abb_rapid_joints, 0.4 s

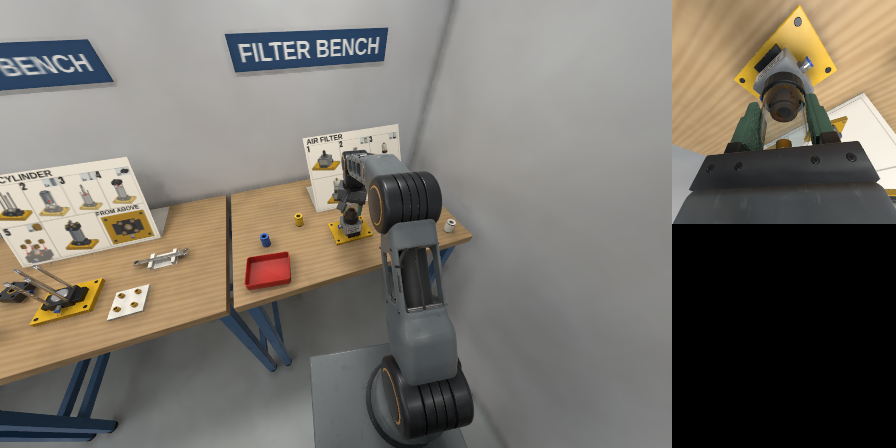R joints -1 39 77 0 64 22, 604 6 116, 0 0 -100, 36 93 0, 50. Torso joints 530. Camera 20 154 659, 69 -11 -72, -16 -99 0
MoveAbsJ [-0.6,38.6,76.8,0.0,64.4,21.6], vmax, fine, tool0;
g_MoveTo 50.4;
Set_torso [530.2];

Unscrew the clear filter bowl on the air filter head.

MoveAbsJ [-0.5,38.2,77.6,0.2,64.0,-28.8], vmax, fine, tool0;
g_MoveTo 40.8;
